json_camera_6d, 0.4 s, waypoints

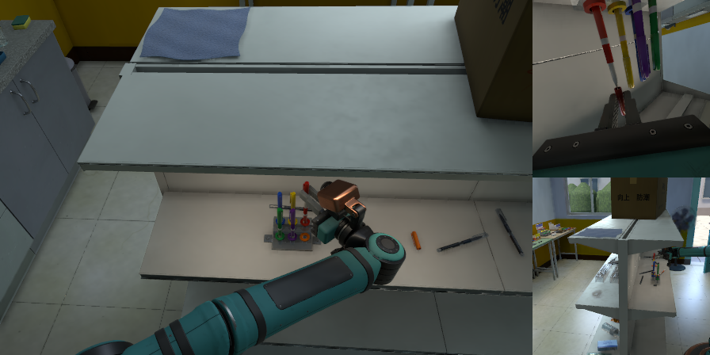R 98 38 956, -61 -58 54, -79 48 -38, 12. Base. Camera 923, -4 -67 -74
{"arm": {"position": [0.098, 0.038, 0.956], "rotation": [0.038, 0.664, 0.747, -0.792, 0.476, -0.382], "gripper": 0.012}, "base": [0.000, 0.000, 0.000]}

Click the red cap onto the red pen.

{"arm": {"position": [0.100, 0.061, 0.982], "rotation": [0.038, 0.665, 0.746, -0.792, 0.475, -0.384], "gripper": 0.000}, "base": [0.000, 0.000, 0.000]}
